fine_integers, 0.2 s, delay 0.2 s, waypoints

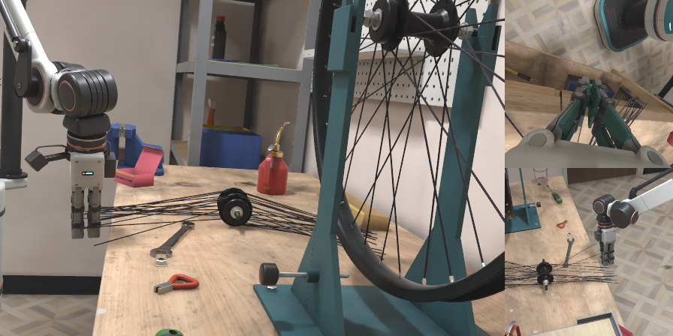R 564 -33 -4, -20 21 -96, -77 58 28, 5. Camera 1303 -673 275, -52 84 -15, 84 54 10
56443,-3279,-418,13453,-27139,-4220,508

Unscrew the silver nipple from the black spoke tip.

56287,-3163,-328,13287,-28793,-469,1
